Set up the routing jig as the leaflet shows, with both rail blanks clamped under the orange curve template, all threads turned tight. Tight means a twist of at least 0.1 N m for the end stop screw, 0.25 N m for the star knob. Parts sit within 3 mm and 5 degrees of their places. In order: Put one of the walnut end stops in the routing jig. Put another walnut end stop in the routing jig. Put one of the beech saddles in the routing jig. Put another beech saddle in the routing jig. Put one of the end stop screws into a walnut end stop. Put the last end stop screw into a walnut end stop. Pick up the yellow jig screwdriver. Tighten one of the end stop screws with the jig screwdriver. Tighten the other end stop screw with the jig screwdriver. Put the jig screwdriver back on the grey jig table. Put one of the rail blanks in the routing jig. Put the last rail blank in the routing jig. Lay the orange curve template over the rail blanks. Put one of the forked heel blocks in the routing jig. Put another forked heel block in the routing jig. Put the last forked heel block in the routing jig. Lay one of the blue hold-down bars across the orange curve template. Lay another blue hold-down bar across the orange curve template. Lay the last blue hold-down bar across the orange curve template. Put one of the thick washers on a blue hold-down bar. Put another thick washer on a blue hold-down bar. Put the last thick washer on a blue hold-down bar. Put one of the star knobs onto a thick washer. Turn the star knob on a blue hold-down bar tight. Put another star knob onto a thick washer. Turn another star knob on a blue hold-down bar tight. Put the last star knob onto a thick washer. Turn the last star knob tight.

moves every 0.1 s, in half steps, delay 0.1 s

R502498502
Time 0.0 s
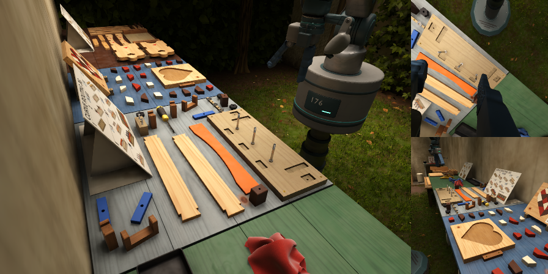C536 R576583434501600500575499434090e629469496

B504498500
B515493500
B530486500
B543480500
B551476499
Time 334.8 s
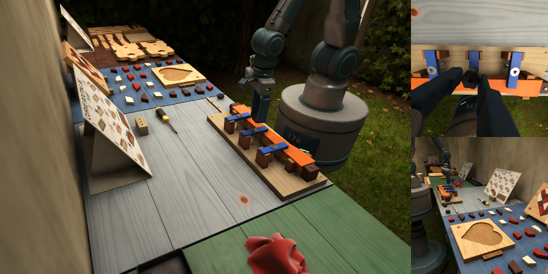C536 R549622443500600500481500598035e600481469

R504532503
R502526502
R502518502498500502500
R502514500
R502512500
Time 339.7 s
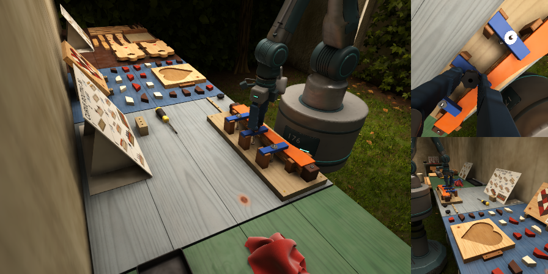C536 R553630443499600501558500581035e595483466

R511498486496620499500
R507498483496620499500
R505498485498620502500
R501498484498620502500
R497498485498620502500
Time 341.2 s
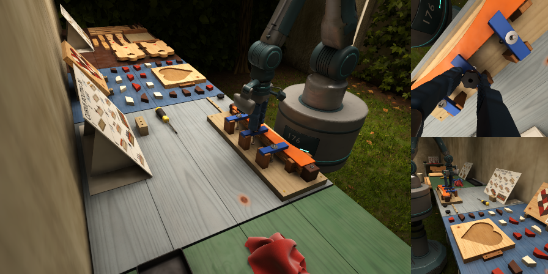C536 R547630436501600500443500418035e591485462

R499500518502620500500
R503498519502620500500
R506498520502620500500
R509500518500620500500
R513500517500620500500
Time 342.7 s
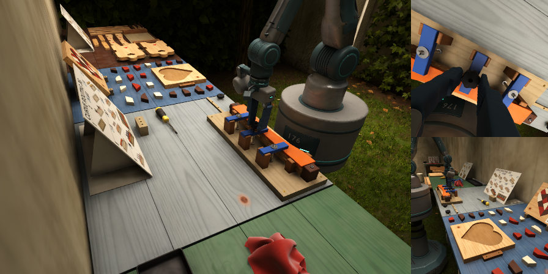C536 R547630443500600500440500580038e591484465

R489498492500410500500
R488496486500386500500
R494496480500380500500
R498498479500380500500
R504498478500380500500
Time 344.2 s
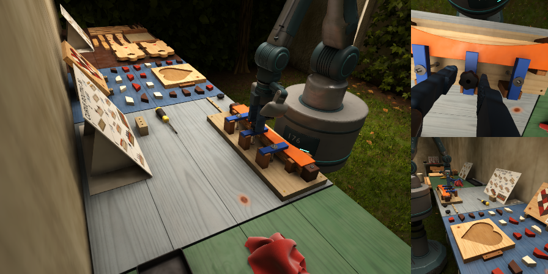C536 R552630434500600500538500408045e593484461

R517498517500382498500
R513498519500382498500
R508498520500382498500
R506498522500380500500
R502496523500380500500
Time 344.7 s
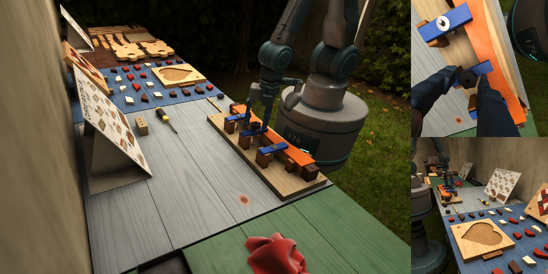C536 R555630439500600500599500486045e595483464

R496498522500380500500
R492498519502382500500
R488498518502382500500
R487498516502382500500
R484498511500380500500
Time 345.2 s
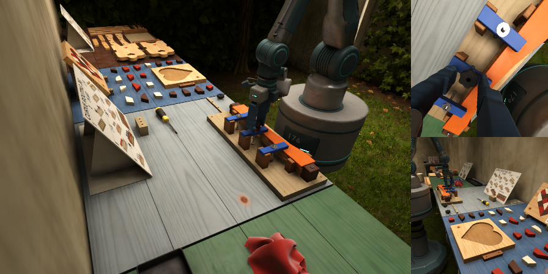C536 R553630443500600500562500578045e595483466

R481498505500380500500
R482498499500388500460
R491498496502428500460
R500498498500478500460
R510498500500544502500
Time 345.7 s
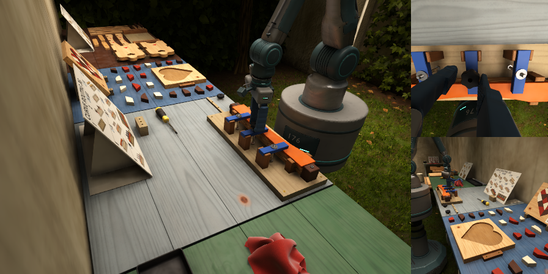C536 R550630444501600501484500599041e592484466

R516498499500596502464
R521498498500624502500
R520498494498628500500
R518498491498628500500
R514498488498628500500
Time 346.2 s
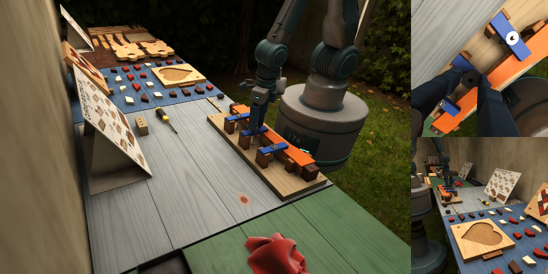C536 R553630442500600501565500576035e594483465

R513498486498628500500
R509498485498628500500
R505498485498628502500
R501498484498630502500
R497498485498630502500
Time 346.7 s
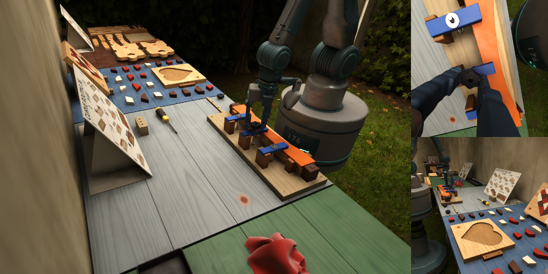C536 R554630438501600501597500476035e595484463

R494498489498628502500
R491498492499628504500
R489498494500630502500
R488498498500630502500
R487498502502628502500
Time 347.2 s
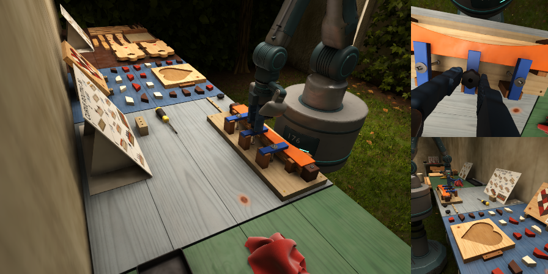C536 R551630435501600500521500402035e592484462

R489498506502628500500
R490498510500630500500
R492498513502630500500
R495498515502630500500
R497498518502628500500
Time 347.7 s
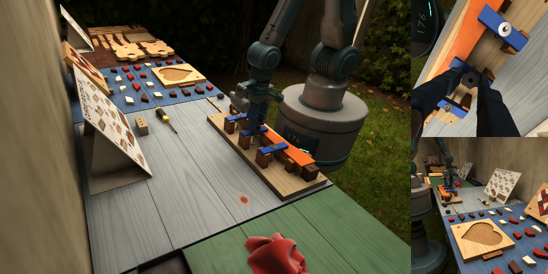C536 R546631437500600500421500438035e590485462

R501498518502628500500
R505498519500628500500
R508498520500630500500
R513498519502630500500
R515498515502620500500
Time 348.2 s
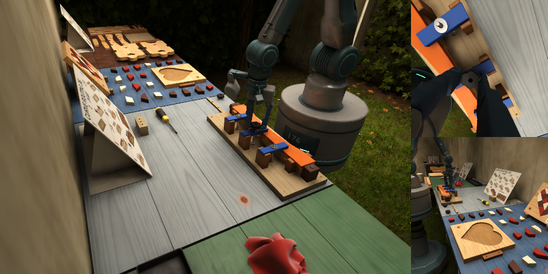C536 R546631441500600499410500544035e590485464

R513498508500578500500
R507498503500532500500
hold
hold
R502498502500500500510
R500498502500492500500
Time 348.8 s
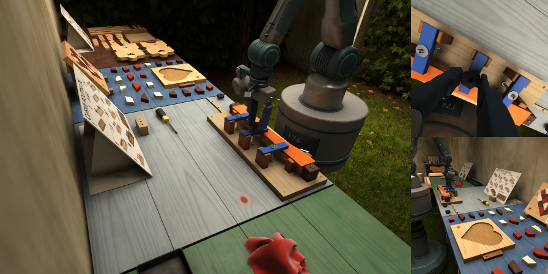C536 R547631443500600500439500579035e591484465

R494498497500452500500
R490498490502404500500
R489498484502378500500
R494498478500372500500
R500498478500372500500
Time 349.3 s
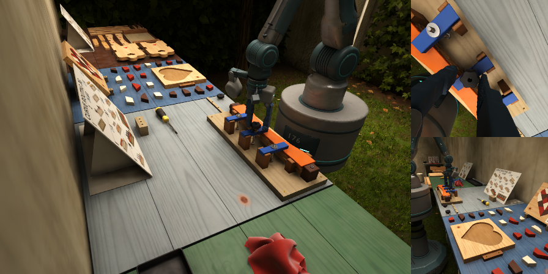C536 R546631441500600501407500536045e590485464

R506498479500372500500
R510496479500372500500
R514498482500374498500
R517498485500374498500
R521498488498372500500
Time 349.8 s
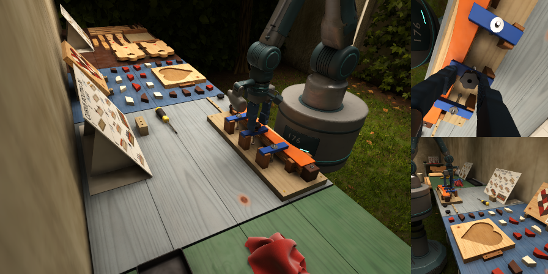C536 R547631436500600501426501432045e590485461

R523496494498372500500
R526498501500372500500
R526498505500374498500
R523498506500374498500
R520498512500374498500
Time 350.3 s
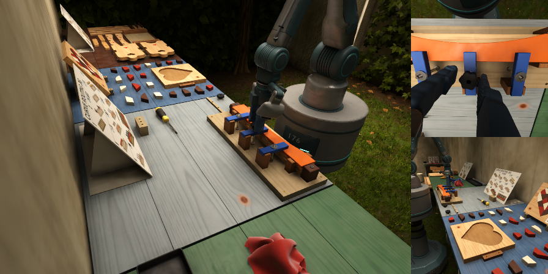C536 R552631434500600500528501404045e593484461

R517498517500372500500
R512498521500372500500
R510498524500372498500
R504498523500372498500
R498498522500372500500
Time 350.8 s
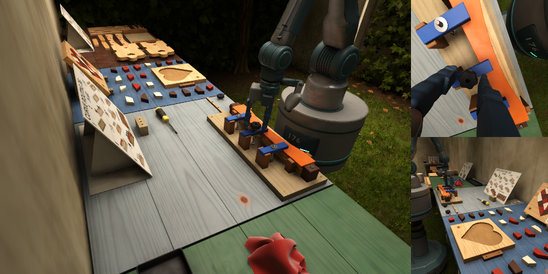C536 R555631439500600500598500483045e595483464

R494498521500372500500
R490498521502372500500
R486498518502372500500
R483498513502372500500
R482498507500374500500
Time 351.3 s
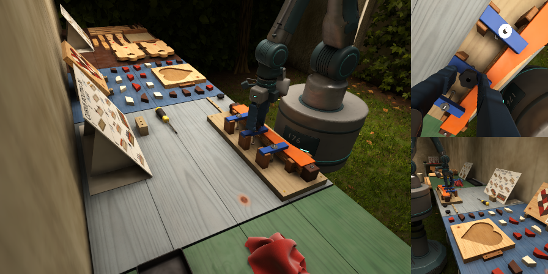C536 R553631443500600500559500581045e594483466

R482498501500382500460
R488498498500422500460
R498498498500476502460
R510498502500544502464
R518498501500596502500
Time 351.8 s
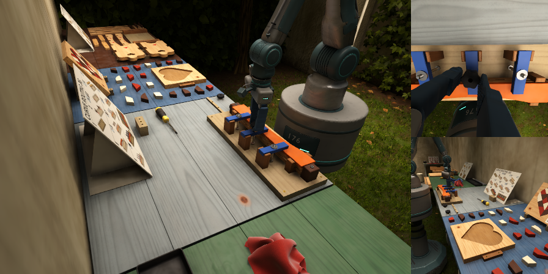C536 R550631444500600500485500599035e592484465

R521498498500624500500
R522498494500630500500
R518498491498630500500
R516498489498628500500
R513498486498630500500
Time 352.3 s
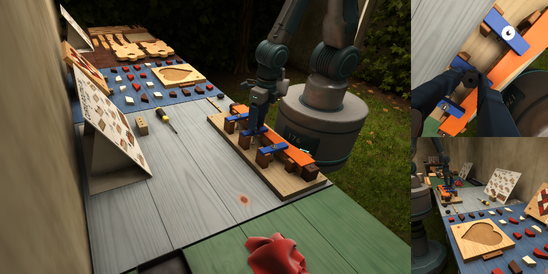C536 R553631442499600501565500576035e594483465

R509498485496630499500
R505498485496630501500
R501498484498630502500
R497498485500630502500
R494498489500630502500
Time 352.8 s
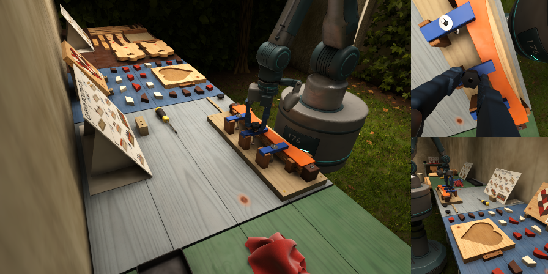C536 R554631437500600501594500465035e594484463

R492498490500630502500
R489498494500632502500
R488498498500632502500
R487498502500630502500
R487498506500630502500
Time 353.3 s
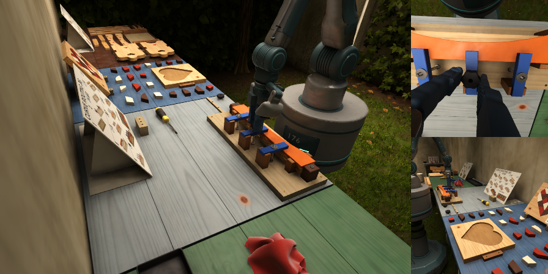C536 R550631435501600500509500400035e592485461

R488498510500630502500
R489498514502632502500
R493498517502630502500
R497498518502630500500
R500498520502630500500
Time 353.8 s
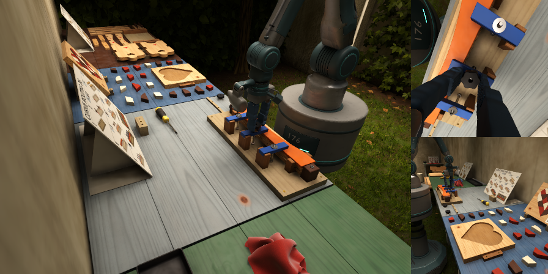C536 R546631437500600500415500448035e590485462

R504498521502630500500
R508498520502630500500
R513498519502630500500
R515498517502622500500
R512498510502580500500
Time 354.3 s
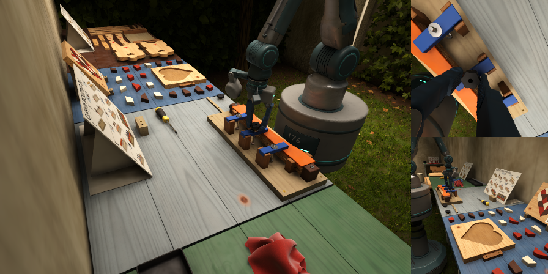C536 R546631442500600500416500554035e590485464

hold
hold
R504498501500500500500
hold
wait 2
R504498503500500500510
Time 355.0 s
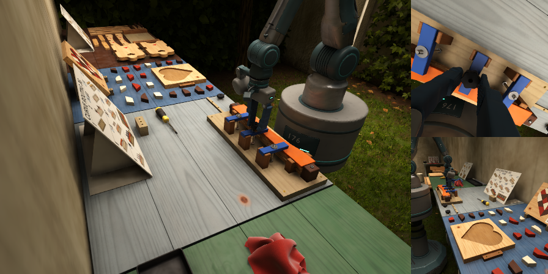C536 R547631443500600500440500580035e591485465

R502498502500492500500
R494498499500450500500
R490498490500404500500
R489498484500378500500
R494498478500374500500
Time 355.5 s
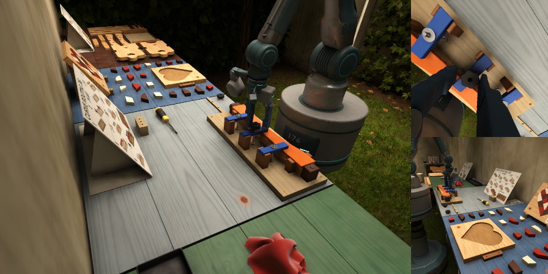C536 R546631442501600500412501547045e590485464

R500498478500372500500
R504498478500372500500
R508498479500372500500
R514496482498372500500
R519496485498372500500
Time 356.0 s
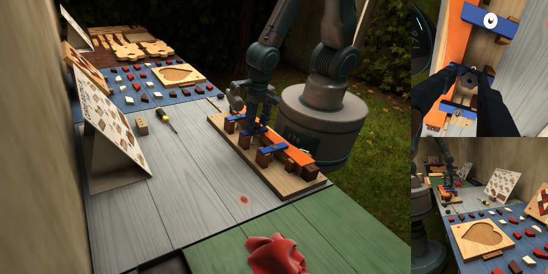C536 R546631436500600501419501441045e589486461

R522498490498374500500
R524498492500374500500
R523498498500372500500
R524498502500372498500
R523498508500372498500
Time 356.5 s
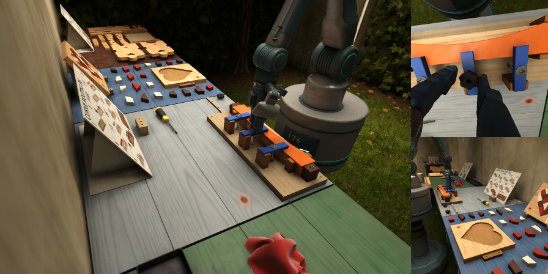C536 R551631434500600500517501401045e592485461

R522498514500374498500
R519498518500372500500
R512498521500372500500
R508498522500372498500
R504498523500374498500
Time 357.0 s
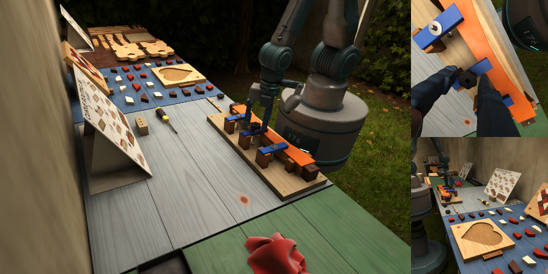C536 R555631438500600500596500472045e595484463

R500498522500372500500
R496498524500372500500
R490498521502372500500
R485498517502372500500
R481498513502372500500
